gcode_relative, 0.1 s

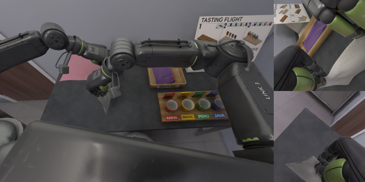R 266 189 150, 0 0 -100, -21 98 0, 0, tips 16 50 120, 16 61 125, 4 56 124, -13 54 122, -27 55 109. L 425 233 148, 32 7 -94, -21 98 0, 0, tips 13 -40 125, 19 -53 126, 3 -50 126, -13 -47 121, -27 -49 109. Base. Head 10 60. Camera 89 14 538, 49 9 -87, 17 -98 0

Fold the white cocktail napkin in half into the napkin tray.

T1 G91 G1 X9.8 Y-7.0 Z0.8
T2 G91 G1 X9.9 Y-6.8 Z-0.2 A0.1 B-0.4 C-0.1 S0.0
